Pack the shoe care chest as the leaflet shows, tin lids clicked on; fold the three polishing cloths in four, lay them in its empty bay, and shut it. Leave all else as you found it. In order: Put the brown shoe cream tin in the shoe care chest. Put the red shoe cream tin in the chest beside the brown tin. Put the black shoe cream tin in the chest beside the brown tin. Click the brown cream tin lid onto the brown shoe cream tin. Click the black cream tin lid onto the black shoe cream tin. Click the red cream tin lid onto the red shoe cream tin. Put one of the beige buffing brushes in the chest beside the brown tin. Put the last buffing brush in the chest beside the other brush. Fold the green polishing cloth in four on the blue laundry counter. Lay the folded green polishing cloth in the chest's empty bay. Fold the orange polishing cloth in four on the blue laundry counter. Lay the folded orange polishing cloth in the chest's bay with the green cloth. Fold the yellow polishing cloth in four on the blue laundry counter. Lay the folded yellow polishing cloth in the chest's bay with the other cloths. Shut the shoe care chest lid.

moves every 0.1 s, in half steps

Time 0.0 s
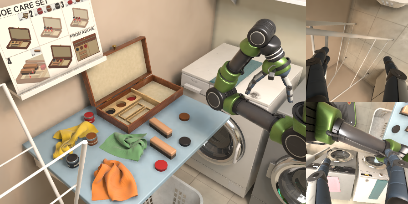C537 R604657470500600500410500543126t500425646i512574647m488574647e571681502 L432814397457588521579548462126t500575645i512426647m488426647e519740355

R501498498 L501498498
L507500494500500502500
L516502488503500503500
L533506476504500507500
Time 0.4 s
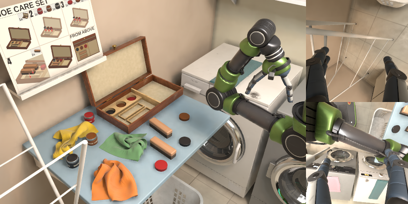C537 R604657470500600500410501543126t500425646i512574647m488574647e571681502 L433814396456587521579549462126t500575645i512426647m488426647e520741354

L550510461507500511500
L572516448508500515500
L586518436509500519500
L589516436511498520500
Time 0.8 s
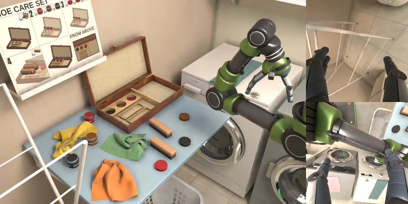C537 R604657470501600500410501543126t500425646i512574647m488574647e571681502 L445817387449582525574557464126t500575645i512426647m488426647e536754346

R501500498 L588510436515494519500
L578498447520488514500
L570486457525484509500
L560474467528478506500
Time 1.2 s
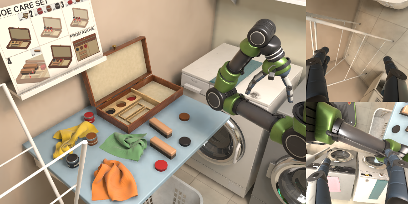C537 R604657470500600500410501543126t500425646i512574647m488574647e571681502 L458816379441575530571566476126t500575645i512426647m488426647e556763335

L553466473532474503500
L550460478533472502500
L548458478535472500500
L551460480537472499500
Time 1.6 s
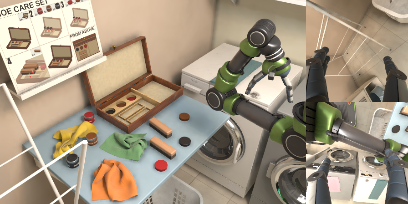C537 R604657470500600500410501543126t500425646i512574647m488574647e571681502 L465810376435569533572569498126t500575645i512426647m488426647e570766329

L549460480537472499500
L549460480537470499500
L547458481535470500500
L543454484532470496500
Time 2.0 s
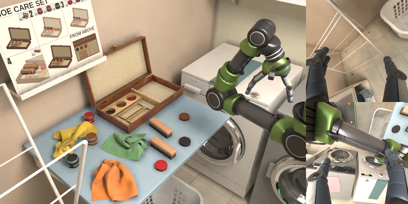C537 R604657470500600500410501543126t500425646i512574647m488574647e571681502 L474803372429561535570566528126t500575645i512426647m488426647e582766325

L537448489530472495500
L530440495528472489500
L523432501525472484500
L517424504524472480500
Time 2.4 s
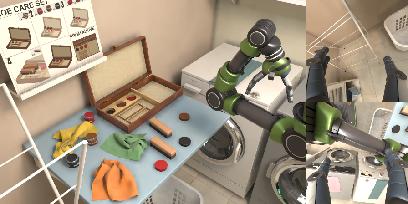C537 R604657470500600500410501543126t500425646i512574647m488574647e571681502 L479792371428561532568555549126t500575645i512426647m488426647e589766324

L514418507523470476500
L514416509525470476500
L514414509525470476500
L514414509525470476500
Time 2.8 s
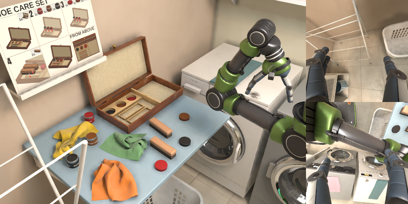C537 R604657470500600500410501543126t500425646i512574647m488574647e571681502 L481779373431566529564537567126t500575645i512426647m488426647e587766324

L512414507523470476500
L512416507523470474500
L512414507523470474500
L514414507525470474500
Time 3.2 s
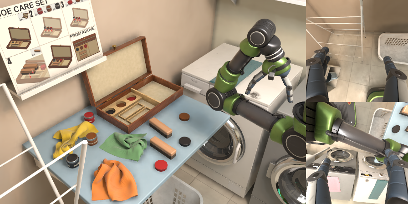C537 R604657470500600500410501543126t500425646i512574647m488574647e571681502 L483764375436573526555519581126t500575645i512426647m488426647e580766326

L514414507525470476500
L514420507523472476500
L512426507520474479500
L510438506516478482500
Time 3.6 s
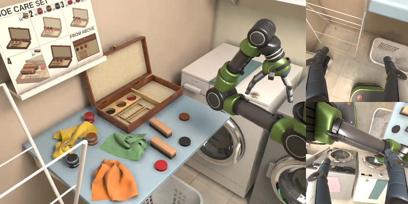C537 R604657470500600500410501543126t500425646i512574647m488574647e571681502 L485751376442577526542501591126t500575645i512426647m488426647e572766328

L507454503513484487500
L504472501508490492500
hold
hold
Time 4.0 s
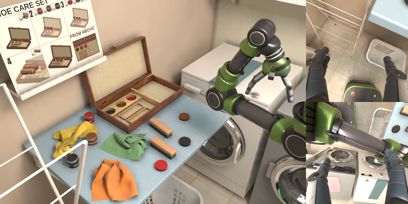C537 R604657470500600500410501543126t500425646i512574647m488574647e571681502 L486747376445579526537495593126t500575645i512426647m488426647e568766329

hold
L501500498
hold
hold
L503498495
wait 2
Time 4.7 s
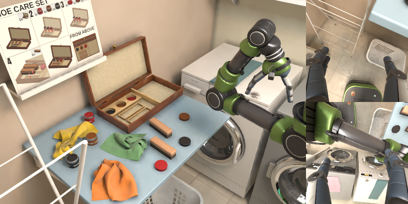C537 R604657470500600500410501543126t500425646i512574647m488574647e571681502 L486747376445579526537495593126t500575645i512426647m488426647e568766329

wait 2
R501496498 L500496498
R501488498e498490499 L500490498e500490500
R501476498e498478499 L500478498e500478500
R501464498e498466499 L502464500e502462500
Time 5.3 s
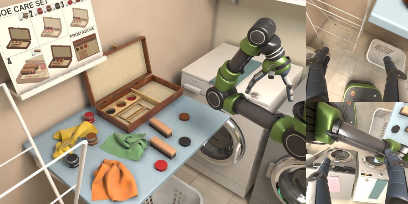C537 R604656470500600500410501543126t500425646i512574647m488574647e571680502 L486746376445579526537495593126t500575645i512426647m488426647e568764329

R503452497e498454499 L502452500e500452500
R503440497e498444499 L502440500e494446501
R501434498e498436500 L501432498e490444502
R501434498e498436499 L501434498e490444502
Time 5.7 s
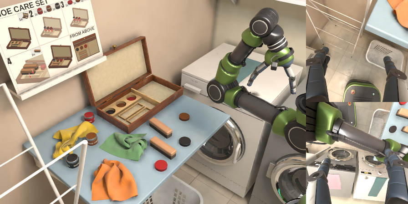C537 R604646470500600500410501543126t500425646i512574647m488574647e571670502 L486736376445579526537495593126t500575645i512426647m488426647e567756329

R501438498e498442499 L501438498e494444501
R501442498e498444499 L501442498e498444500
R501444498e498446499 L501444498e500444500
R501444498e498446499 L501444498e498444500
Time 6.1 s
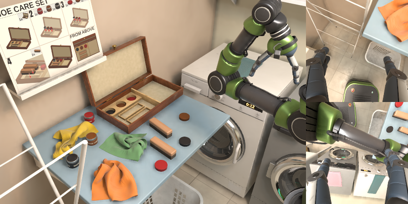C537 R604636470500600500410501543126t500425646i512574647m488574647e571660502 L486726376445579526537495593126t500575645i512426647m488426647e567747329

R501446498e498448499 L500446498e500446500
R501444498e498448499 L500444498e498446500
R501444498e498446499 L500444498e498446500
R501446498e498448499 L501446498e500446500
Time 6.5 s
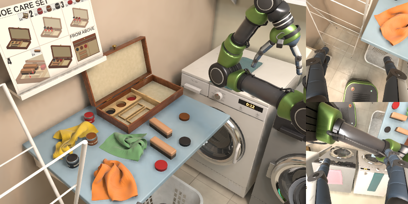C537 R604627470500600500410501543126t500425646i512574647m488574647e571651502 L486717376445579526537495593126t500575645i512426647m488426647e567737329

R501446498e498448499 L501446498e500446500
R501446498e498448499 L501446498e502446500
R501444498e498446499 L502444500e498444500
R503444497e498448499 L502446500e500446500
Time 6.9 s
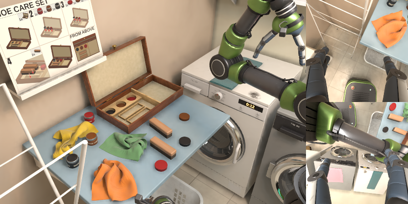C537 R604618470500600500410500543126t500425646i512574647m488574647e571642502 L486708376445579526537495593126t500575645i512426647m488426647e567728329

R503446497e498448499 L502446500e500446500
R503446497e498448499 L501446498e500446500
R501446498e498448499 L501444498e500446500
R501446498e498450499 L501446498e502446500
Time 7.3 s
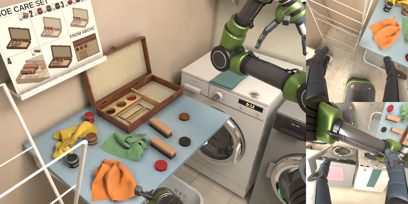C537 R604609470501600500410501543126t500425646i512574647m488574647e571633502 L486699376445579526537495593126t500575645i512426647m488426647e567719329

R501452498e497456497 L501452498e508446498
R501462498e497466497 L501464498e512452497
R501476498 L501476498e508468498
hold
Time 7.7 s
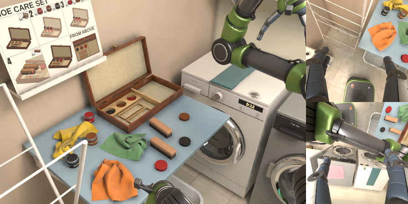C537 R604602470501600500410501543126t500425646i512574647m488574647e571627502 L486692376445579526537495593126t500575645i512426647m488426647e568711329

hold
hold
R509498494497502495500
R518498490493502487500
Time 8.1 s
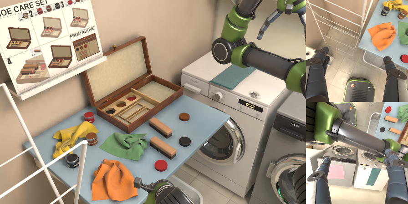C537 R604602470501600499410501543126t500425646i512574647m488574647e571626502 L486692376445579526537495593126t500575645i512426647m488426647e568711329

R528498489486504477500 L501498498
R531498491482506469500
R532496495479506464500
R530494495479506462500
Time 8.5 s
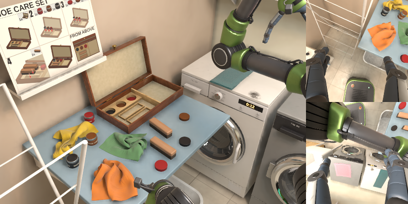C537 R609602469516598490413519545126t500425646i512574647m488574647e571633501 L486692376445579526537495593126t500575645i512426647m488426647e568711329

R530492497480504460500
R529488499480504460500
R527486502480502460500
R524484505480502460500
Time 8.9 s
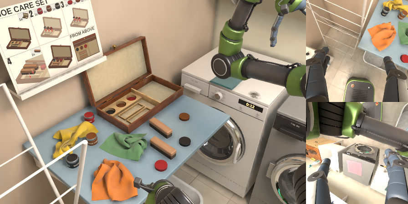C537 R614600469538590479421543543126t500425646i512574647m488574647e572642499 L486692376445579526537495593126t500575645i512426647m488426647e568711329

R520482506482500459500
R518480508482500457500
R517476510482498457500
R514476515482496459500
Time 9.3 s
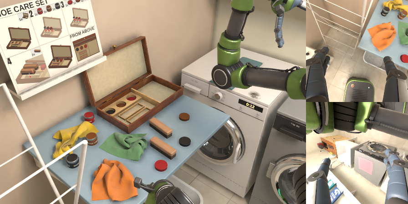C537 R618597470558575469434566537126t500425646i512574647m488574647e573652496 L486692376445579526537495593126t500575645i512426647m488426647e568711329

R510474518484494459500
R507474521484494459500
R506476523484494459500
R504478526484492459500
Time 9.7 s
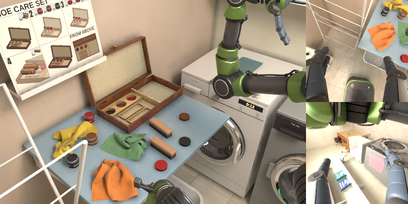C537 R619592474575556465451583528126t500425646i512574647m488574647e574661492 L486692376445579526537495593126t500575645i512426647m488426647e568711329

R503480528486490458500
R499482529486490458500
R497484530488488458500
R493488532488486460500
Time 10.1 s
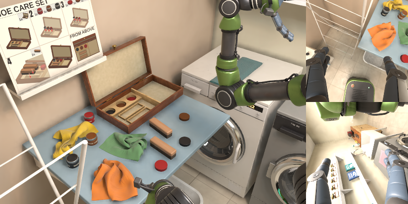C537 R619588479588533466472594519126t500425646i512574647m488574647e577670487 L486692376445579526537495593126t500575645i512426647m488426647e568711329

R492490535488484460500
R490492535488484460500
R488496538488482460500
R485498539489480462500
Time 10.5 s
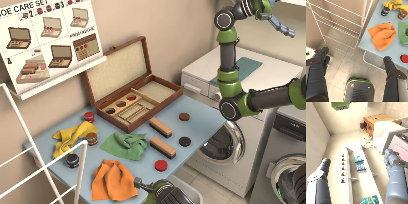C537 R618587486596509473493599511126t500425646i512574647m488574647e581680480 L486692376445579526537495593126t500575645i512426647m488426647e568711329

R483502539487478462500
R479502540487478464500
R477506542487478464500
R473508543487476464500
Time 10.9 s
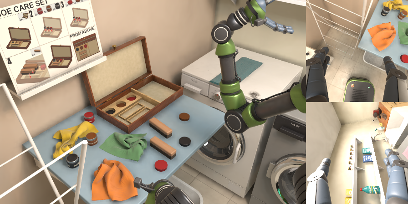C537 R614587493598487485514599504126t500425646i512574647m488574647e586689473 L486692376445579526537495593126t500575645i512426647m488426647e568711329

R471514544485474464500
R469516542486474466500
R467520543486474466500
R465522543484472469500
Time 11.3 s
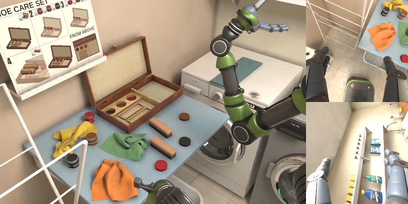C537 R609589501594467501533594500126t500425646i512574647m488574647e592696465 L486692376445579526537495593126t500575645i512426647m488426647e568711329

R463528544482472469500
R461530542482472469500
R458536541482472469500
R458540541481470472500
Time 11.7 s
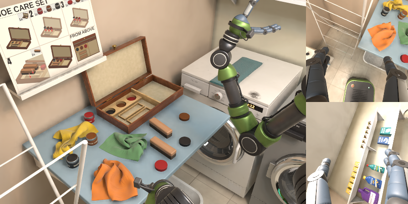C537 R601593509585451520550586498126t500425646i512574647m488574647e599702456 L486692376445579526537495593126t500575645i512426647m488426647e568711329

R458544539479470474500
R457548537479470474500
R455554535479470474500
R455558533477470475500
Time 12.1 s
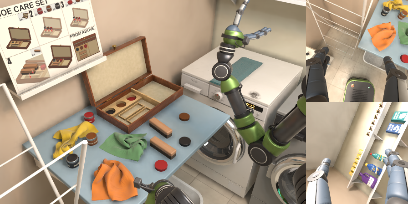C537 R593601516571443540563577498126t500425646i512574647m488574647e606707447 L486692376445579526537495593126t500575645i512426647m488426647e568711329

R456562531476470477500
R457564527476470477500
R464558521479474480500
R471548515484480485500
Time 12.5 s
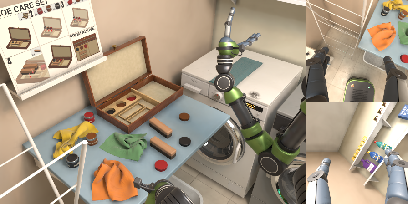C537 R585612522555441559574568500126t500425646i512574647m488574647e614710439 L486692376445579526537495593126t500575645i512426647m488426647e568711329

R483528508490488492500
hold
hold
hold
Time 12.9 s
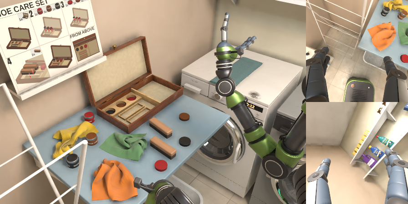C537 R583616523550441564576565501126t500425646i512574647m488574647e616710436 L486692376445579526537495593126t500575645i512426647m488426647e568711329

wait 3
R503498497
R505498497
hold
hold
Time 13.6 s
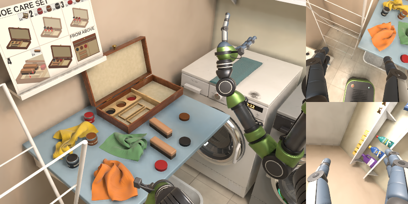C537 R583615523550441564576565501126t500425646i512574647m488574647e616710436 L486692376445579526537495593126t500575645i512426647m488426647e568711329

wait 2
R500498498
R493496497500496498500
R483490496499488496500
R468486495499480494500
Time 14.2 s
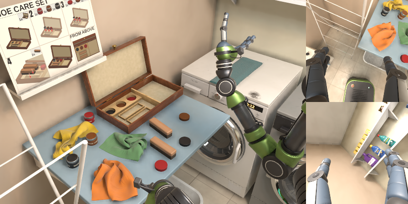C537 R582615523548441565576564502126t500425646i512574647m488574647e616710436 L486692376445579526537495593126t500575645i512426647m488426647e568711329

R451480493496470493500
R432478490495462489500
R416478485492454485500
R403482480489448480500
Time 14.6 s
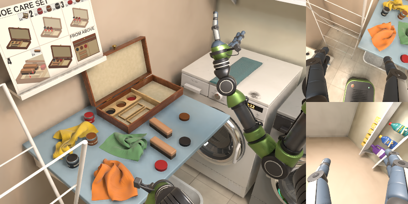C537 R569611522527441576578559518126t500425646i512574647m488574647e615710436 L486692376445579526537495593126t500575645i512426647m488426647e568711329

R392490478482442476500
R383502474477440471500
R376520472472438468500
R374540470468438462500
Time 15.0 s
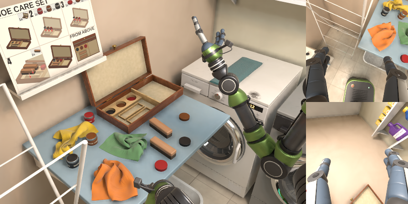C537 R549613518490451586578550538126t500425646i512574647m488574647e614710436 L486692376445579526537495593126t500575645i512426647m488426647e568711329

R373560469463438457500
R379582465459440450500
R388600461458442446500
R403614453457444442500
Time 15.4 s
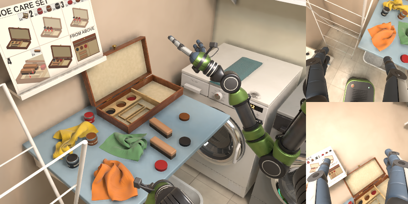C537 R527627513451479584574540554126t500425646i512574647m488574647e613710437 L486692376445579526537495593126t500575645i512426647m488426647e568711329

R419624443457446440500
R437628435457448440500
R458628426459452440500
R478624423461456439500
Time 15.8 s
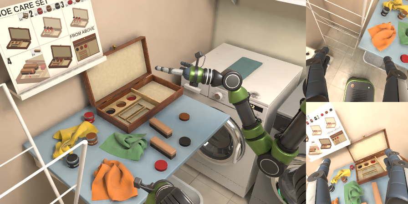C537 R516650501428518567569529567126t500425646i512574647m488574647e612709438 L486692376445579526537495593126t500575645i512426647m488426647e568711329

R496616423465460440500
R511606425468464442500
R525596430472466445500
R534584436477470448500
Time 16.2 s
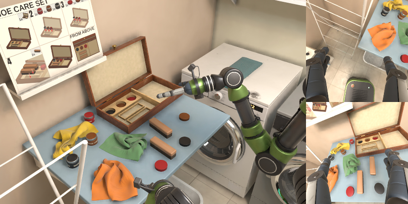C537 R517668489428552545562520576126t500425646i512574647m488574647e610709440 L486692376445579526537495593126t500575645i512426647m488426647e568711329

R540572445481474453500
R540560453484480459500
R538548462488484466500
R534536471491488471500
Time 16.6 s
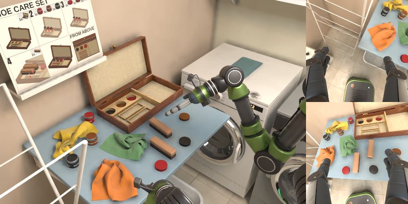C537 R524679481437571532557513581126t500425646i512574647m488574647e609709441 L486692376445579526537495593126t500575645i512426647m488426647e568711329

R526524479493490479500
R518514488495494487500
hold
hold
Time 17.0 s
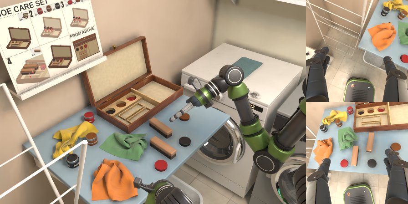C537 R527682479442577528555511583126t500425646i512574647m488574647e609708442 L486692376445579526537495593126t500575645i512426647m488426647e568711329

hold
hold
B503499497
B512496490
B524491481
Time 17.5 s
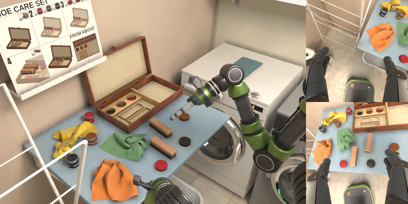C537 R527681481442576529556511582126t500425646i512574647m488574647e608708443 L485691380445579528539494592126t500575645i512426647m488426647e567711331

B536487472
B546483464
B553480459
B556479456
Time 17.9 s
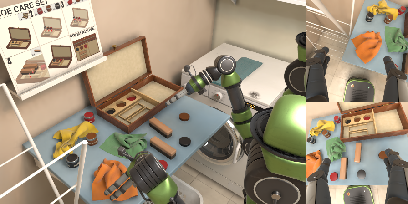C537 R525682507446577535564511576126t500425646i512574647m488574647e603708457 L472692410448579533548495588126t500575645i512426647m488426647e550711350

B555479456
B552480457
B547482462
B539485469
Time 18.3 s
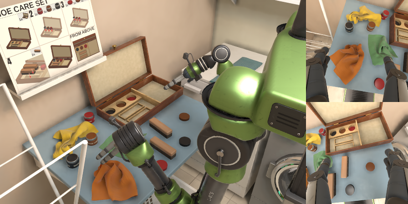C537 R527682534450577540573511568126t500425646i512574647m488574647e598708476 L463692444452579539558495581126t500575645i512426647m488426647e533711375

B528489477
B516494487
hold
hold
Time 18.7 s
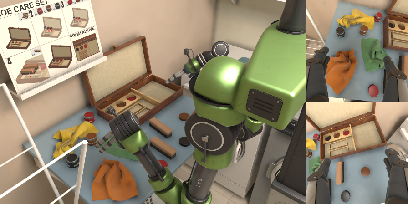C537 R528682541452577542575512565126t500425646i512574647m488574647e597708483 L461692453454579540560495580126t500575645i512426647m488426647e528711386

hold
hold
hold
hold
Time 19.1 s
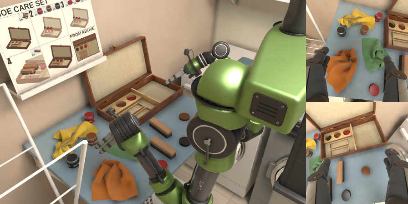C537 R528682541452577542575511565126t500425646i512574647m488574647e597708483 L461692453454579540560495580126t500575645i512426647m488426647e528711385

hold
hold
hold
hold
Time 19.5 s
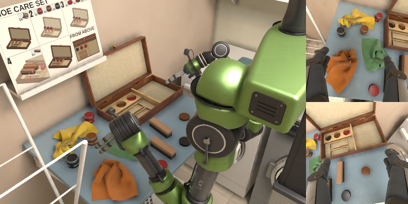C537 R528682541452577542575511565126t500425646i512574647m488574647e597708483 L461692453454579540560495579126t500575645i512426647m488426647e528711385

hold
hold
hold
hold
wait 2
